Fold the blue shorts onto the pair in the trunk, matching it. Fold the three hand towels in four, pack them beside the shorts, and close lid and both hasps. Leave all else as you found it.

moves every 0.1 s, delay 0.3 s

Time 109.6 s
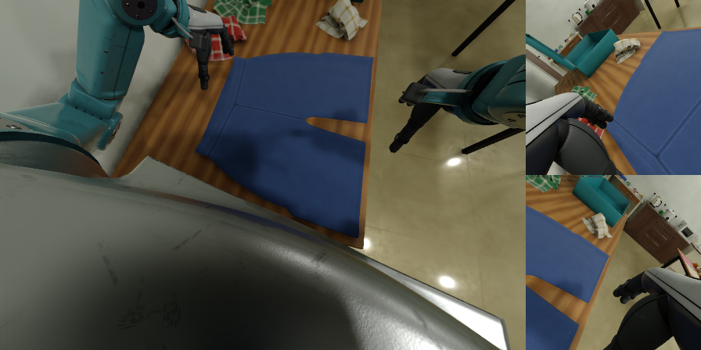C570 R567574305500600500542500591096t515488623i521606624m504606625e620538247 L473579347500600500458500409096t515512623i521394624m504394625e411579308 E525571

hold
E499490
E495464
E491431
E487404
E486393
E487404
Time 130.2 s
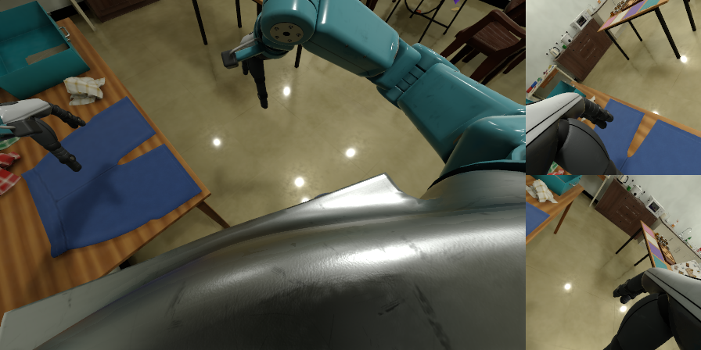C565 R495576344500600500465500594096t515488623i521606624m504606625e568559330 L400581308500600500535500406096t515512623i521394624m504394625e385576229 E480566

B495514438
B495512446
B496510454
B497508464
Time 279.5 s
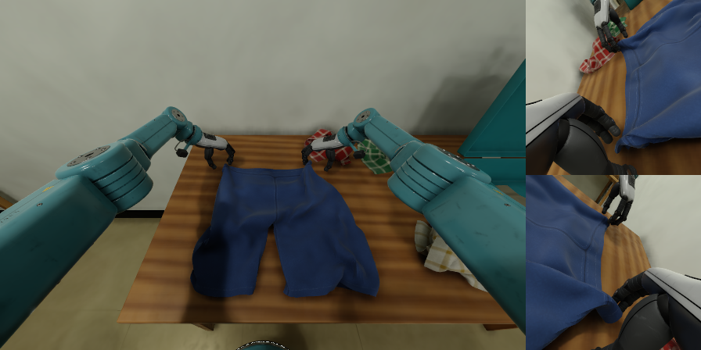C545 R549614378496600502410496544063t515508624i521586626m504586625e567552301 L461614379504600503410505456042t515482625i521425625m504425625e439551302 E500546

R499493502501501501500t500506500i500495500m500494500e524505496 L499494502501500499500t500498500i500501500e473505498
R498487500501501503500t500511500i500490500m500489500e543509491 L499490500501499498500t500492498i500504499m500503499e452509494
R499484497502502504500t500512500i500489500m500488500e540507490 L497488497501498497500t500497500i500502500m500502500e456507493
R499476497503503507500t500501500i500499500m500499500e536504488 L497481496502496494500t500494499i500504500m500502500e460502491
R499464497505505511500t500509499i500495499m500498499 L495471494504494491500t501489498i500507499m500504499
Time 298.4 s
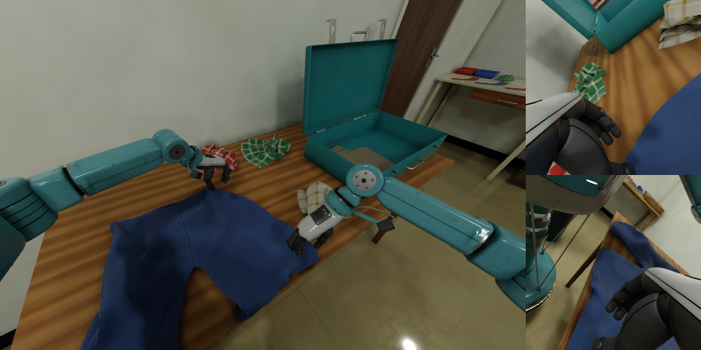C539 R529610312500600500405500470036t515522625i521573626m504573625e601567273 L461607369500600500439500421036t515479624i521427626m504427625e398555296 E509540

R503515501 L500522501
R503515501 L500521501501500501500e503505500
R502511502 L499516501
R501507501 L500510501
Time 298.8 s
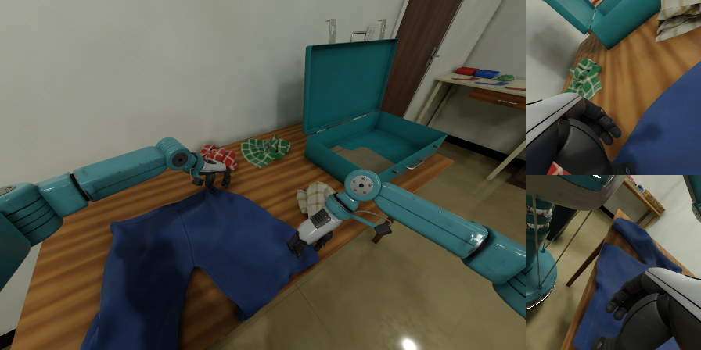C539 R530615313500600500405500470036t515522625i521573626m504573625e601569272 L461614369500600500439500421036t515479624i521427626m504427625e399558296 E509540

R501504500 L500506500
hold
hold
hold
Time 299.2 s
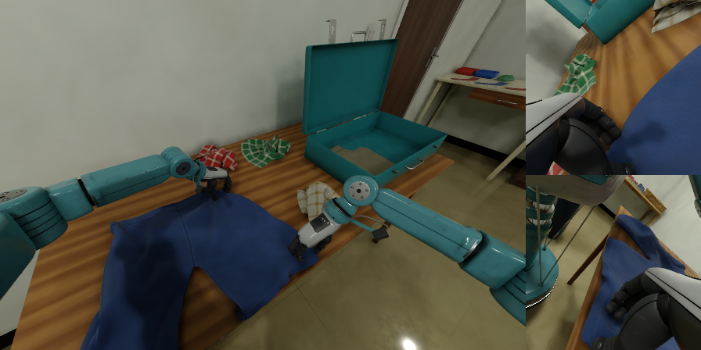C539 R531620313500600500405500470036t515522625i521573626m504573625e600571272 L461620370500600501439500421036t515479624i521427626m504427625e400560296 E509540

R500501500
R500502500 L500501500
R499503500 L500503500
R499503500 L500504500
R500503500 L500503500
R500503500 L500504500
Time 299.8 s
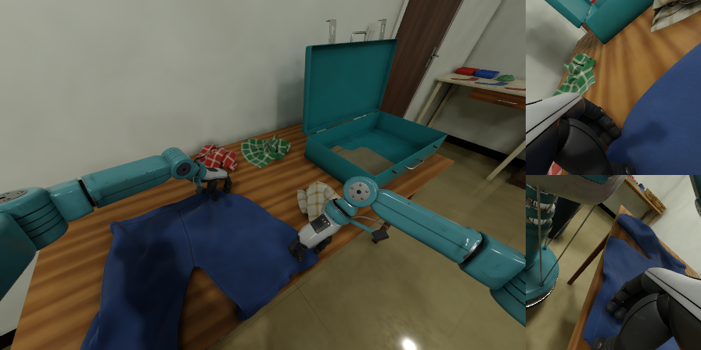C539 R531620313500600500405500470036t515522625i521573626m504573625e600571272 L461620369499600501439500421036t515479624i521427626m504427625e400560296 E509540

Rt501499500m500500501
hold
hold
Lt501500500
hold
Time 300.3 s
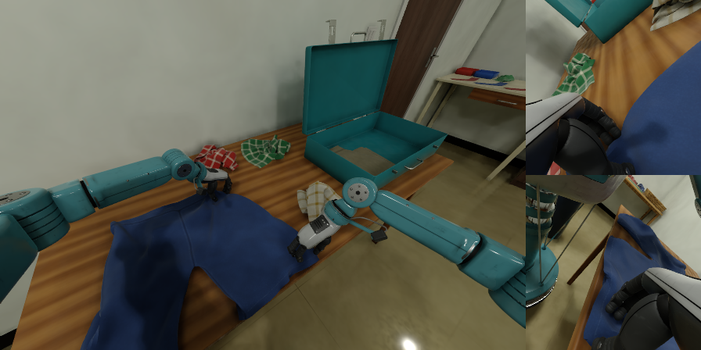C539 R531621313500600500405500470035t515521624i521572625m504572625e600572272 L461621370499600501439500421036t515479624i521427626m504427625e401561296 E509540

hold
Rt500505500i500496500m500495500 Lt500496500i500506499m500505500
Li500506500
Rt500505500i500495500m500495500
Rt500505500i500495500m500495500 Lt500496500i500504500m500505500
Rt500505500i500495500m500495500 Lt500496500i500506500m500505500
Rt500505500i500495500m500495500 Lt500495500i500506500
R502504501t500505500i500495500m500495500 Li500505500m500505500
